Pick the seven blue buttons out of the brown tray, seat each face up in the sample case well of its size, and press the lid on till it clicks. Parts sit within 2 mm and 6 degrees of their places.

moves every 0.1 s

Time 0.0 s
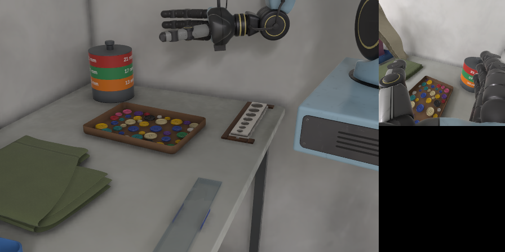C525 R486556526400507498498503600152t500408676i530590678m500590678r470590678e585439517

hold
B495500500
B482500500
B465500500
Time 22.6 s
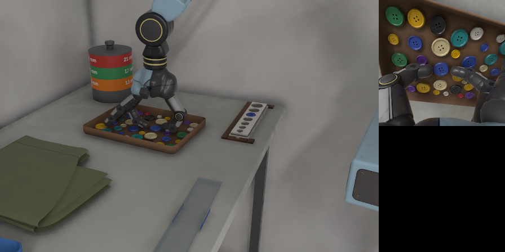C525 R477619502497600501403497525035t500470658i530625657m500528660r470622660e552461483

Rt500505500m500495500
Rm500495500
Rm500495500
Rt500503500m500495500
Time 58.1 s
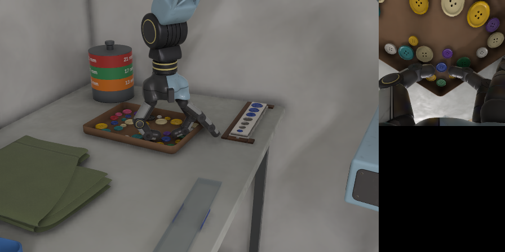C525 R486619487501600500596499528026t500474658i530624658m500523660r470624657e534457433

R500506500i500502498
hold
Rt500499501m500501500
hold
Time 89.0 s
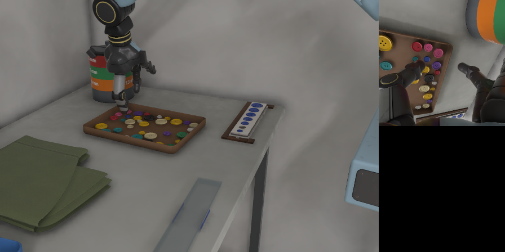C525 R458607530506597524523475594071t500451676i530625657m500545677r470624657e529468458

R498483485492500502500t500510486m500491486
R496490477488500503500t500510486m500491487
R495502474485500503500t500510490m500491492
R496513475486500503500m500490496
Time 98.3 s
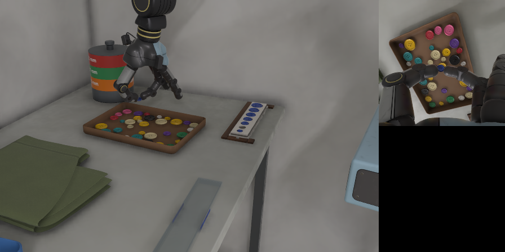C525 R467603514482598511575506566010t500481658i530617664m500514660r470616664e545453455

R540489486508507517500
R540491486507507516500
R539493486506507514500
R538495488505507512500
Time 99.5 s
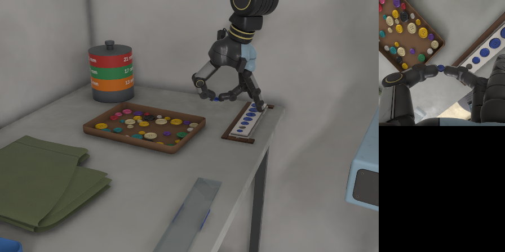C525 R519596499475595519594519529009t500481658i530617664m500514660r470616664e583432444

R531508499488512487500
R529511503488512486500
R527517505489512487500
R524523508491513488500
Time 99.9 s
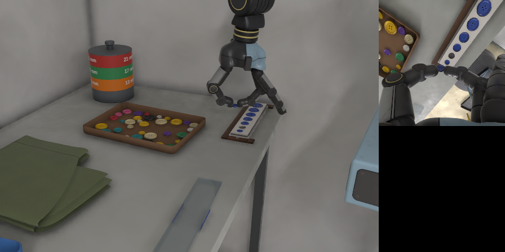C525 R531600498493600506599506511009t500481658i530617664m500514660r470616664e577434446

R519528508493510490500
R511528506496506494500
R505521503499503498500
R502510502
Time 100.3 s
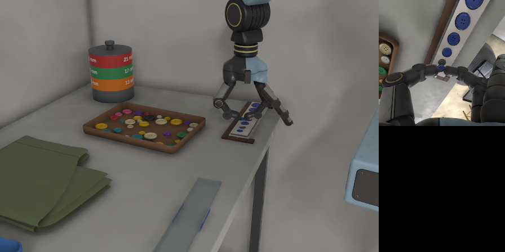C525 R537611501502600500600498500009t500481658i530617664m500514660r470616664e567440453

hold
hold
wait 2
R501506501
R502512501
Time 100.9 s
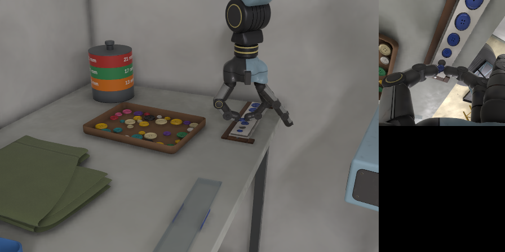C525 R537612501502600500600498500009t500481658i530617664m500514660r470616664e566440454

R502513501
R501509500
R500505500
R500504500
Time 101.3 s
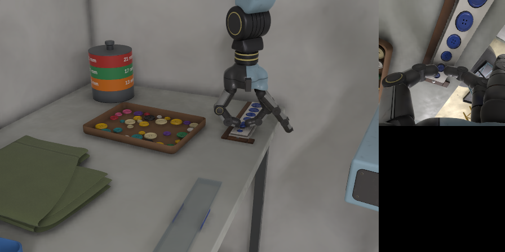C525 R537616501502600500600498500009t500481658i530617664m500514660r470616664e563443456

hold
hold
R500500500i500502499m500499500
R500498500t500501500i500501499
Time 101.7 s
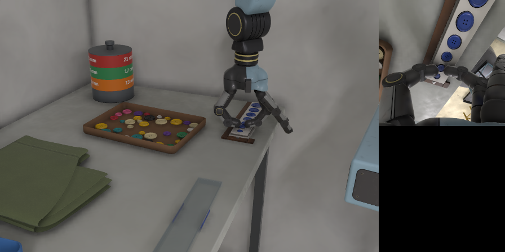C525 R537617501502600500600498500009t500481658i530618663m500514660r470616664e563443457

R500497500t500499500i500499500m500501500
R500496500
R500494500t500498500i500498502m500501500
R501489500t500496500i500501500m500505500r500503497
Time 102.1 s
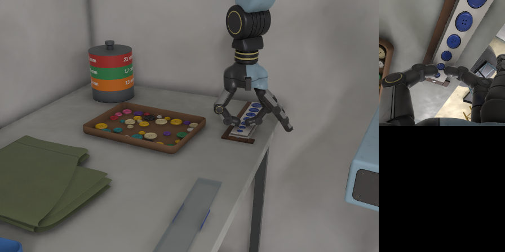C525 R537615501502600500600498500011t500480658i530617664m500514660r470616664e564442456

R501477500t500497500i500506496m500505500r500506495
R501468499t500499500i500506495r500507494
R500475500i500506495m500502500r500506495
R500490500r500504497
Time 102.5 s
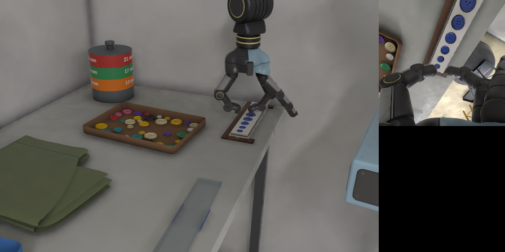C525 R538606501502600500600498500018t500478658i530621660m500519660r470621660e571437449

hold
Ri500502498
hold
Rt500497503i500500499m500503503r500498501
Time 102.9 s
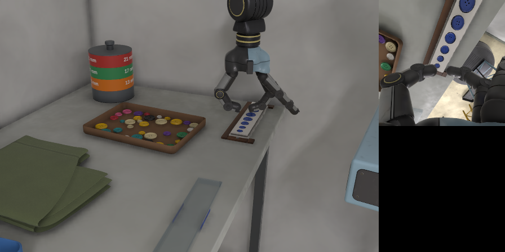C525 R538605501502600500600498500018t500478658i530623659m500520660r470625657e571437449

Rt500483514i500494504m500518513r500491507
Rt500460521i500483512m500543520r500479514
Rt500443516i500476514m500557515r500473517
Rt500446505i500481510m500550504r500475514
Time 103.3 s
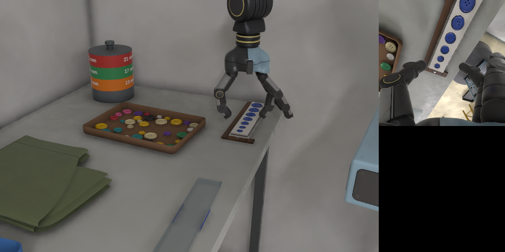C525 R538605501502600500600498500072t500454676i530607671m500549678r470610668e571437449

Rt500468499
Rt500483496i500495501m500513497r500493503
Rt500493498m500505499
Rt500495498
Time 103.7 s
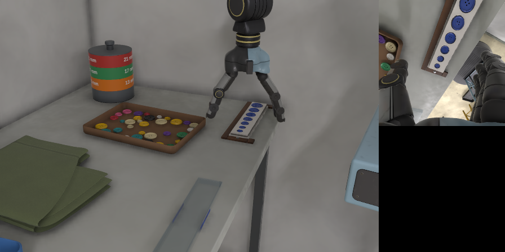C525 R538605501502600500600498500152t500410677i530591678m500589678r470591678e571437449

R498498496500496500500t500501499i500496500m500496500r500496500
R496496488500490501500t500506499i500493500m500492500r500493500
R493495480501484501500t500509500i500491500m500490500r500491500
R493496477501481502500t500510500i500490500m500490500r500490500
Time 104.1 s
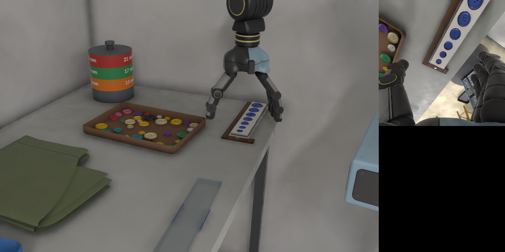C525 R536604497501600501599499512144t500415676i530583678m500582679r470583678e573436447

R492497475501480502500t500509500i500490500m500490500r500490500
R492497476501480502500t500508500i500490500m500490500r500490500
R492498475501480501500t500507500i500490500m500490500r500490500
R491499476500480501500t500506500i500489500m500490500r500489500
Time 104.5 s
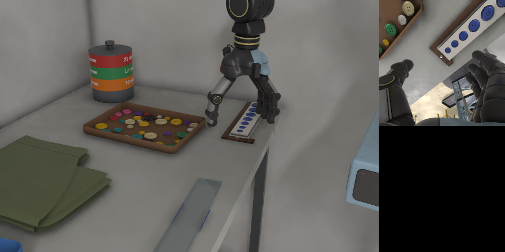C525 R533603488499600502593500536124t500424677i530572678m500571679r470572678e577434443

R491499476500480500500t500507499i500489500m500490499r500489500
R492499476500480500500t500507499i500489500m500490500r500489500
R491499476500480500500t500508499i500489500m500489500r500489500
R491499476500480500500t500509500i500488500m500489500r500489500
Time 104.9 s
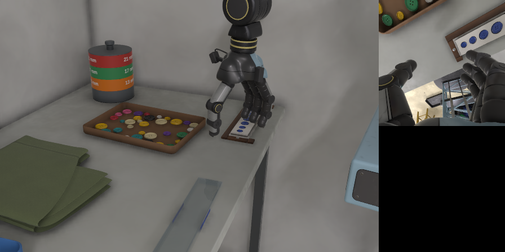C525 R529602478498600502577500563101t500433676i530557678m500557678r470557678e578433440

R491499476500480500500t500509500i500488500m500488500r500488500
R491499475500480500500t500510500i500495500m500495500r500495500
R492499476499480499500t500510500i500496500m500495500r500495500
R492500476499480499500t500510500
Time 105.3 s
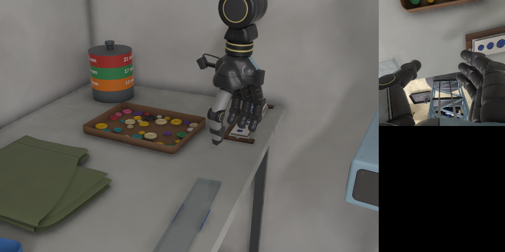C525 R526602469497600502559500580083t500442676i530548678m500547678r470548678e579432438

R491500476500480500500t500510500
R491500476500480500500t500505500i500496500m500496500r500496500
R492499475500480500500t500501500i500499500m500499500r500499500
R491500476500479500500t500502500
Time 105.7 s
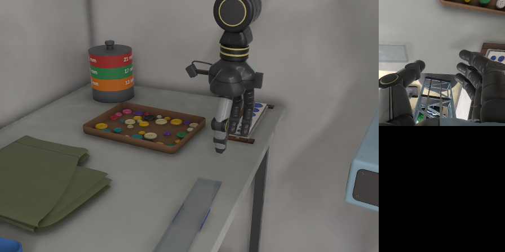C525 R522602458498600501531500595070t500450676i530544678m500544678r470544678e579432436

R491500476500480500500m500501500
R491500476500480500500r500501500
R492500476500480500500
R492500475500480500500
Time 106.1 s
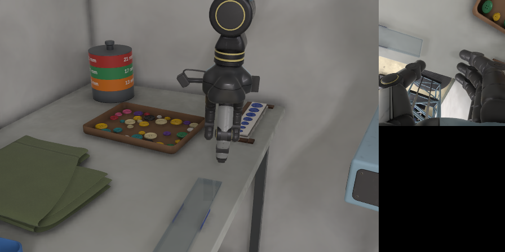C525 R518602448497600501503499600069t500452676i530545678m500544678r470545678e578432434

R491500476500480500500
R491500476501480501500
R491500476501480501500
R492500476500480501500
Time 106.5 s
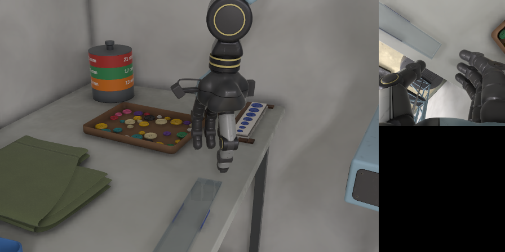C525 R515602439496600501475498597069t500452676i530545678m500544678r470545678e577432432

R491501476500480501500
R491501476500480501500
R491501475501479501500
R491500476501480500500
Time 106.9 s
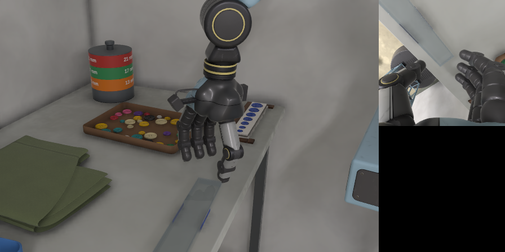C525 R512602430495600501452497587069t500452676i530545678m500544678r470545678e575433430

R492501476500480500500
R492501476500480500500
R492502476500480499500
R491501476501480499500
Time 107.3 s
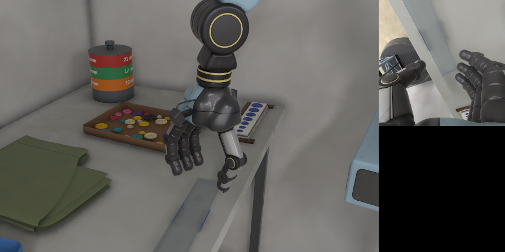C525 R508603421495600500429496570069t500452676i530545678m500544678r470545678e571434429

R490502476501480498500e487505502
R491502476500480497500
R491503478500481497500
R492505478500481498500
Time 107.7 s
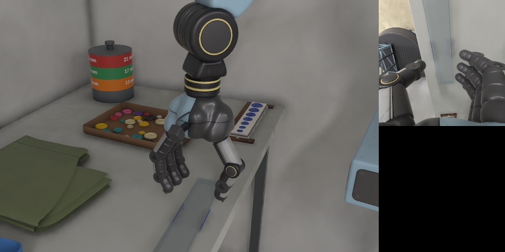C525 R504604410499600500410499545069t500452676i530545678m500544678r470545678e566436429

R494505482500486499500
R497503491500493499500
hold
hold
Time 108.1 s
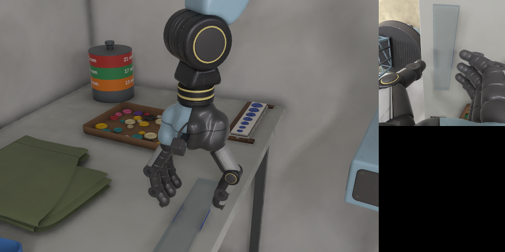C525 R503605405500600500405500533069t500452676i530545678m500544678r470545678e562438429

hold
R498511503t500503500i500498500m500498500r500498500
R496522504500499500500
R496525503t500501500
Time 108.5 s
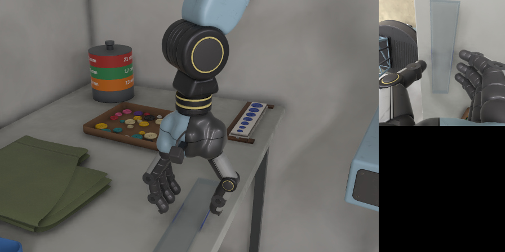C525 R502611406501600500405501532066t500454676i530544678m500543678r470543678e558440429

R499519501t500502500
R501512500500500501500i500499500
R500508501
hold
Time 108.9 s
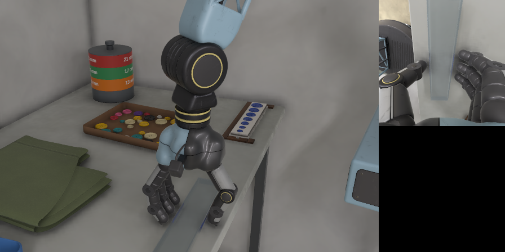C525 R502615406500600500405500532064t500455676i530543678m500543678r470543678e553443428

hold
R500501500
R500500500
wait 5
Rt500503500i500497500m500497500r500497500
Rt500505500i500495500m500495500r500495500
Rt500505500i500495500m500495500r500495500
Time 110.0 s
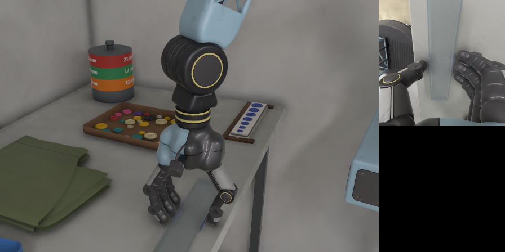C525 R502615406500600500405500532062t500456676i530542678m500541678r470542678e553443428

Rt500505500i500495500m500495500r500494500
Rt500505500i500495500m500494500r500494500
Rt500506500i500494500m500494500r500494500
Rt500502500i500494500m500494500r500494500
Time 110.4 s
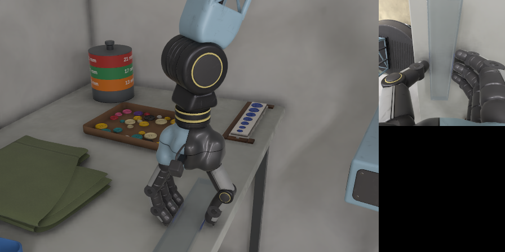C525 R502615406500600500405500532051t500460676i530535678m500535678r470535679e553443428

Ri500499499m500499499r500499499
Rt500506498i500498499m500498499r500498499
Rt500510498i500497499m500496499r500496499
Rt500512497i500495499m500495499r500495499
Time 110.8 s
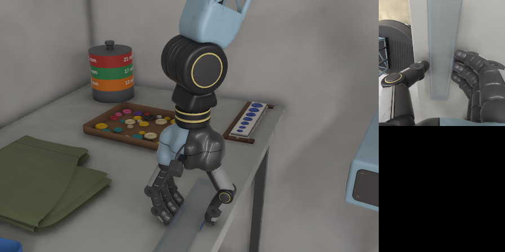C525 R502615406500600500405500532050t500461676i530534678m500534678r470534678e553443428

hold
Rm500494499r500494499
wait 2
R500496500
R501491500
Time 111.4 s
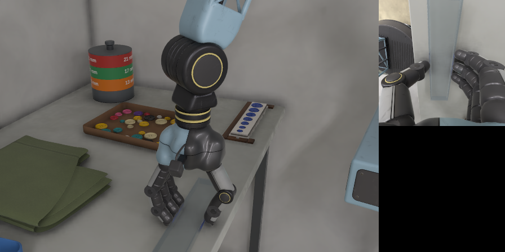C525 R502615406500600500405500532049t500462676i530534678m500534678r470534678e553443428

R501485500
R500480502
R499477512500500502500
R498478524500501504500
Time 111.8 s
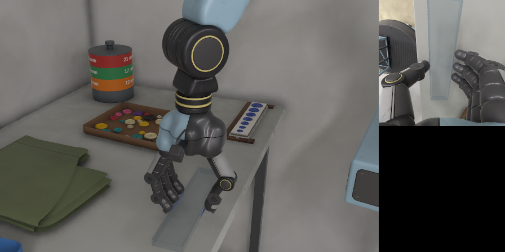C525 R502608408499600500405499532049t500462676i530534678m500534678r470534678e560439430

R499482539500500508500
R499486550500500511500
R502490557501501512500
R504492559503501511500
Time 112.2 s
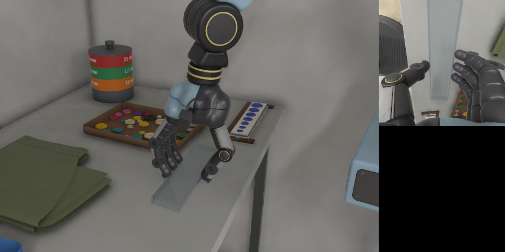C525 R501602423487599500406488532049t500462676i530534678m500534678r470534678e572434435

R507495559504501508500
R509496559504501506500
R513497560504501503500
R515497559505501501500
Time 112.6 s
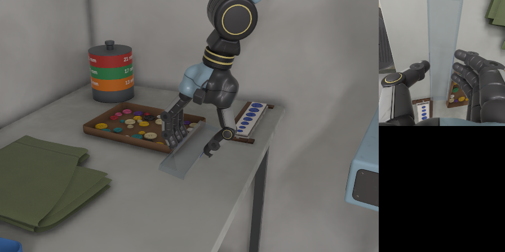C525 R504600450476597505408476533049t500462676i530534678m500534678r470534678e580432440

R517498558505501500500
R519499557504502499500
R522500556504502499500
R524500555504501499500
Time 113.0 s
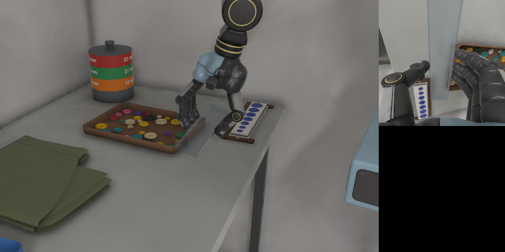C525 R512600473477597510409475533049t500462676i530534678m500534678r470534678e584432447

R527501553504501498500
R529501553504502497500
R530502551502501495500
R531503548500501493500
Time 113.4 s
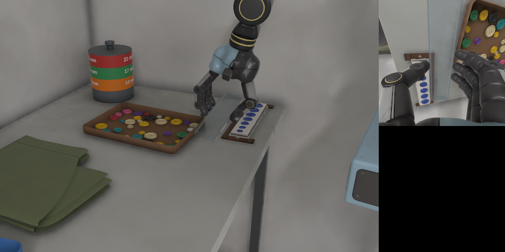C525 R523600493480597514409477533049t500462676i530534678m500534678r470534678e588433455

R534505548497501491500e506506526
R536507547494501490500e502508527
R535508541492501490500e497510527
R532511535491501490500e492512527
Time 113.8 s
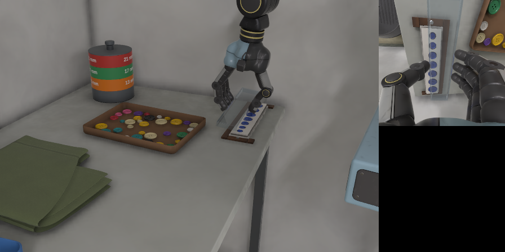C525 R537603512492600506407491535049t500462676i530534678m500534678r470534678e590436466

R524514526494501492500e490512524
R516516517497501495500e489511518
R509512508499500498500e491507509
hold
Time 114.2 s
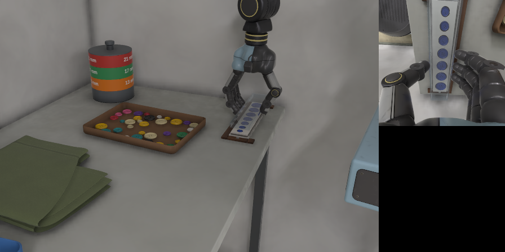C525 R544609519500600500407500536049t500462676i530534678m500534678r470534678e587440474

hold
hold
hold
R500501500500500499500
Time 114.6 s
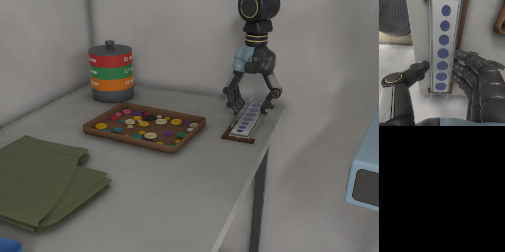C525 R544609519500600500407500536049t500462676i530534678m500534678r470534678e586440474

R498503500499500498500
R497505501498500496500
R496505501498500496500
R497505500499500497500
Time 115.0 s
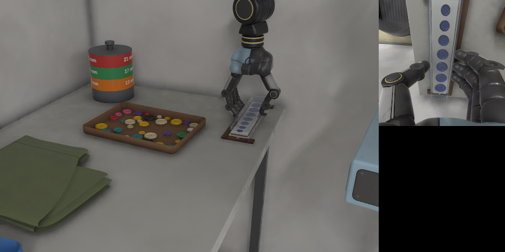C525 R544610519504600498407504536049t500462676i530534678m500534678r470534678e583442476

R499504500
R501503499
hold
R501501498
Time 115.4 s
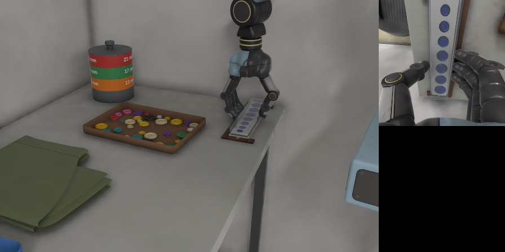C525 R544612519505600497407506536049t500462676i530534678m500534678r470534678e582443476

hold
R501501498501500502500
R501501499502500503500
R501502499502500504500
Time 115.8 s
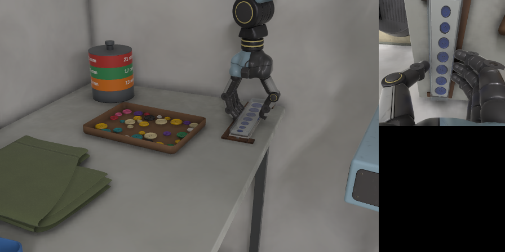C525 R544612519503600499407503536049t500462676i530534678m500534678r470534678e583443476

R500502500502500503500
R501503500
R500503500
R500503501
